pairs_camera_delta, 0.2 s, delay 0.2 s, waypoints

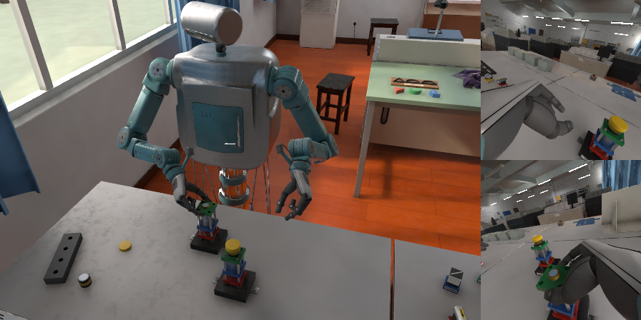R -120 156 1251, 80 59 9, -31 53 -79, 34, tips 15 12 124, 15 77 125, 6 45 63. L 128 156 1122, -61 79 -4, -59 -43 69, 11, tips 15 -28 124, 15 -66 125, 6 -44 74. Base. Camera 1770, -4 -83 -55

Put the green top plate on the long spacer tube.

R: position x=+0 y=+5 z=+3 grip=-15 thumb thumb_x=+2 thumb_y=+24 thumb_z=-4 index index_x=+2 index_y=-23 index_z=-5 middle middle_x=+0 middle_y=+0 middle_z=+0 | L: position x=+0 y=+0 z=+1 rotation rx=+0.0 ry=+0.1 rz=-0.6 grip=+1 thumb thumb_x=+0 thumb_y=+0 thumb_z=+0 index index_x=+0 index_y=+0 index_z=+0 middle middle_x=+0 middle_y=+0 middle_z=+0 | base forward=+0 left=+0 turn_left=+0.0
